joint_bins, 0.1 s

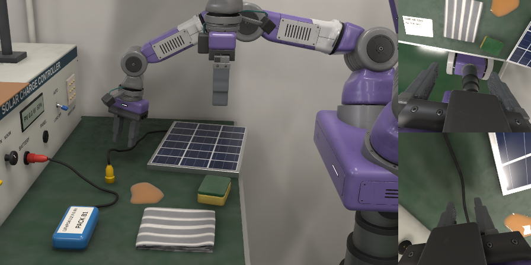R joints -5 73 -16 46 -6 53 113, 662 -174 71, 16 0 -99, -93 34 -15, 36. L joints -16 16 0 106 -21 65 26, 410 129 306, 0 0 -100, 0 -100 0, 94. Torso joints 235. Camera 422 1091 592, 3 -93 -36, -100 -4 2

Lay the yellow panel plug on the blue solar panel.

129 133 127 125 129 125 130 99 128 128 128 128 128 128 128 255 128
